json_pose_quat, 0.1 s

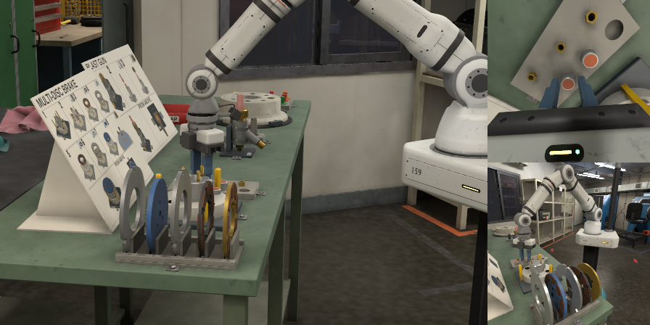R 557 -333 36, 0 -1 -100, -7 100 -1, 31. Base. Camera 1467 1197 545, -54 -80 -25, -83 55 2
{"arm": {"position": [0.557, -0.333, 0.036], "rotation": [0.002, -0.033, 0.999, -0.004], "gripper": 0.031}, "base": [0.000, 0.000, 0.000]}

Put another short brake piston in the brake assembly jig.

{"arm": {"position": [0.558, -0.333, 0.035], "gripper": 0.000}}
